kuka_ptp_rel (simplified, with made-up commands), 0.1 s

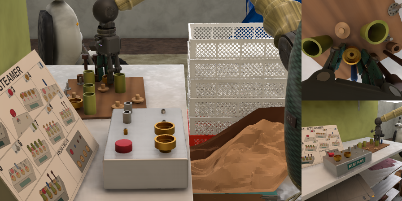R joints 164 57 1 107 -63 -66 -14, 621 -566 42, 0 0 -100, 51 -86 0, 45. Torso joints 466. Camera 732 1112 581, -14 -92 -35, -99 16 -2

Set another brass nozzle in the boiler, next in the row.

PTP_REL {A1 1.18, A2 -0.25, A3 0.68, A4 -0.09, A5 0.78, A6 -1.67, A7 -0.43}
GRIP(37.6)
